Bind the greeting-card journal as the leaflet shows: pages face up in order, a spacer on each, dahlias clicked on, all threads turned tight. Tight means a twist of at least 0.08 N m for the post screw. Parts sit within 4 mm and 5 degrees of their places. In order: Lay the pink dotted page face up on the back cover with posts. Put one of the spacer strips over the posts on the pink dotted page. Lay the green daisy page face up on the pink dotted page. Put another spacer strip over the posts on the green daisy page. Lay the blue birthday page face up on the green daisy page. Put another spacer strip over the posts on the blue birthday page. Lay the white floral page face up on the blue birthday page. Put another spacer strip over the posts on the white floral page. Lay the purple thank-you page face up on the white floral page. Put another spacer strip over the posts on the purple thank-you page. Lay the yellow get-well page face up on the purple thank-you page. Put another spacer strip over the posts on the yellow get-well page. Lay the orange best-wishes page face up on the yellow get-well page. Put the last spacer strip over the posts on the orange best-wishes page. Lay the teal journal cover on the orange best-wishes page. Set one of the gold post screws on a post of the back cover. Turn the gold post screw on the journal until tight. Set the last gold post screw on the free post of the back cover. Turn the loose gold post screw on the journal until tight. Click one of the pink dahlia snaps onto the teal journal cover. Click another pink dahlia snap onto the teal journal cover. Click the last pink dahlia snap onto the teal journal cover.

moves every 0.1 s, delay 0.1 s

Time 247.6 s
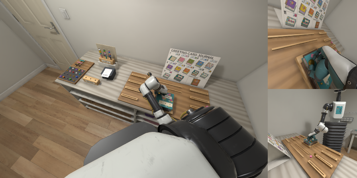C555 R556659352500600501599500516010t517530607i518563609m506546563r490543556l478542551e551627271 E475555

hold
hold
hold
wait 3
R500500499500496500500t501506497i501492496
R499499499500489500500t500502499i500497499
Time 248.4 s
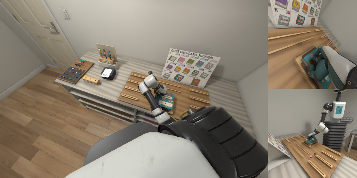C555 R556659352500600500600500508010t516530607i518563609m506546563r490543556l478542551e549627273 E475555

R500499500500470500500t500499500i500501500
R501499500500452500500t499496500i500503500
R501499500500440500500i500504500
R501499500500437500500
R500498501501437500500t501500500m500499504r500499502l500499501
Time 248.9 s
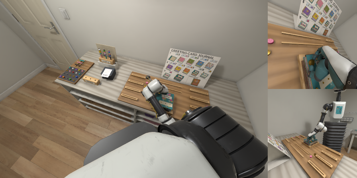C555 R556659352500600500581500558014t516526607i518566609m506546563r490543556l478542551e560626262 E475555

R499498501501437500500t501501500i500501499m500500506r500498506l501498505
R498498501501439501500i500500499m500500506r500499504l500499504
R497498501500441501500m500500505r500497504l500499503
R497498501500446501500m500499504r500498504l500500502
R497498501500452501500m500499504r500499505
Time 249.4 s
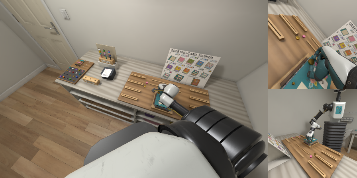C555 R556659353501600500494500600014t517527607i518567608m506545570r490541561l478540555e599603260 E475555

R497498501500457501500l501500502
R497498502500461501500
R497498502500466501500l501500502
R498498501500471501500
R499498501500472500500
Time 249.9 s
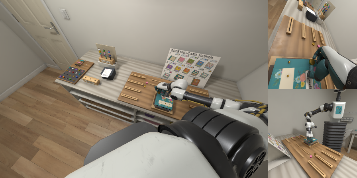C555 R555659353501600500431500573014t517527607i518567608m506544574r490540566l479540558e612577275 E475555

R499498500500471500500
R497498500500469500500l500499501
R496498499499466500500
R496498499499465500500
R496498499499461501500
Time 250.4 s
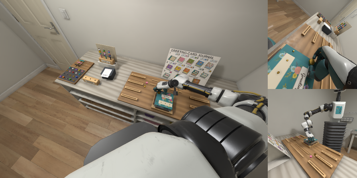C555 R555659353501600500405501532014t517527607i518567608m506544574r490540566l478539560e610578282 E475555

R497498498500457501500
R496498498500452500500
R497499499500448499500
R497499499500445499500
R498499499499457499500
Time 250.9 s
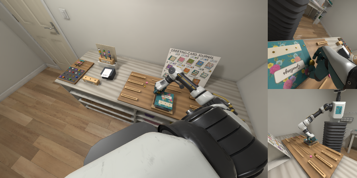C555 R554659353500600501408500462014t517527607i518567608m506544574r490540566l478539560e594598289 E475555

R499498499499478499500
hold
R501499498
R500499498500500499500
hold
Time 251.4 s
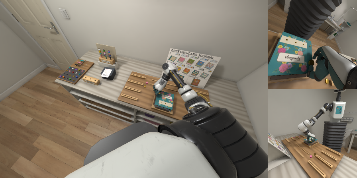C555 R554659353499600500428499430014t517527607i518567608m506544574r490540566l478539560e582605295 E475555

hold
R499499500500508500500t500505500i500495500
R500500500500517500500
R501500500500532500500t500500499i500495500
R501500500501545499500t501499499i500499499
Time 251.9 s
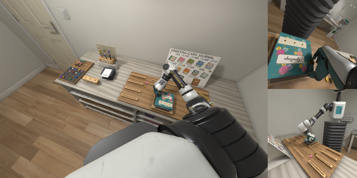C555 R554659353500600500422500437010t517529607i518564608m506544574r490540566l478539560e585604294 E475555

R502500500501552500500t502502498i501496498m500500499r500500499l501501499
R502499500501553500500t501504499m500500498r500500497l501501498
R502499500500549501500i501495498m500500497l501500498
R501499500500542500500t500504499i501494498m500500497r500500497l500500498
R501499500500536500500t500505498i501493497m500500497l500500498
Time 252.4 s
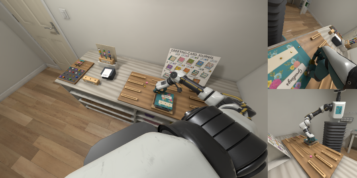C555 R555659353501600500400501509009t517530606i518564608m506544572r490540564l479539558e605586283 E475555

R501499500501532500500t500506498i501492497r500501498
R501500500501531500500i501491497m500500498r500501498l500501498
R500500500501530500500t500507497i501491496r500501498
R500500499501529500500i502490496m500500498r500501498
R500500499501529500500t501508496i502490495l500500499
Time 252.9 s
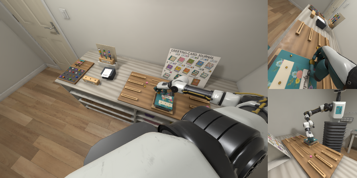C555 R555659353501600500420501559009t518530606i518564608m506544568r490541561l478540555e612575279 E475555

R500499500500530500500
R500500499500537500500t501509496i502489495m500500499r500501499
R500500499500545500500t500510495i502488494r500501498l501501499
R500500499501553500500
R500500499501557499500t501511495i502487494m500500499
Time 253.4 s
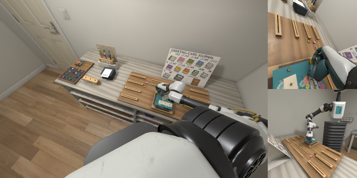C555 R555659353500600500464500593009t518530606i519563608m506544566r490542559l478541554e608590266 E475555

R500500499500560499500
R499500499499562499500t501513494i502486493m500501498r500500499l500500499
R499500499499563500500
R498501498499563499500t501514493i501485492r500500498l500500499
R498501499499562499500
